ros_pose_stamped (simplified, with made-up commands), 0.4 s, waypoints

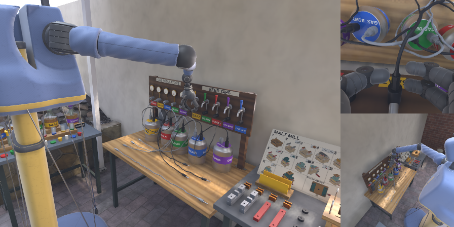R 904 -255 362, 19 0 -98, -11 99 -2, 23, tips 0 -23 159, 15 22 160, -15 22 160. Base. Camera -209 -1355 845, 61 73 -31, 77 -63 2
pose: {position: {x: 0.9040, y: -0.2551, z: 0.3623}, orientation: {x: -0.057, y: 0.994, z: -0.005, w: 0.098}}
gripper: {position: 0.0226}
thumb: {thumb_x: 0.0000, thumb_y: -0.0232, thumb_z: 0.1586}
index: {index_x: 0.0152, index_y: 0.0219, index_z: 0.1600}
middle: {middle_x: -0.0152, middle_y: 0.0219, middle_z: 0.1601}
base: {forward: 0.0000, left: 0.0000, turn_left: 0.000}

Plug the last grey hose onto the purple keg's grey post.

pose: {position: {x: 0.8205, y: -0.3018, z: 0.3881}, orientation: {x: 0.010, y: 0.995, z: -0.007, w: 0.098}}
gripper: {position: 0.0230}
thumb: {thumb_x: 0.0000, thumb_y: -0.0232, thumb_z: 0.1582}
index: {index_x: 0.0152, index_y: 0.0218, index_z: 0.1601}
middle: {middle_x: -0.0152, middle_y: 0.0228, middle_z: 0.1604}
